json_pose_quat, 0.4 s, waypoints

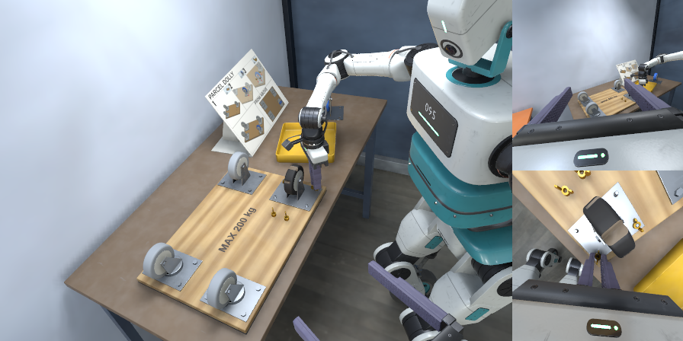R 372 -228 58, -1 0 -100, 12 -99 -1, 15. L 461 406 427, 46 -89 -7, -89 -46 3, 128. Base. Camera 536 686 919, 2 -77 -64, -98 10 -15
{"right": {"position": [0.372, -0.228, 0.058], "rotation": [0.003, -0.998, -0.062, 0.003], "gripper": 0.015}, "left": {"position": [0.461, 0.406, 0.427], "rotation": [0.363, 0.631, -0.370, 0.577], "gripper": 0.128}, "base": [0.000, 0.000, 0.000]}

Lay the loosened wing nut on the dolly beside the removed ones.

{"right": {"position": [0.372, -0.228, 0.052], "rotation": [0.002, -0.998, -0.065, 0.001], "gripper": 0.000}}
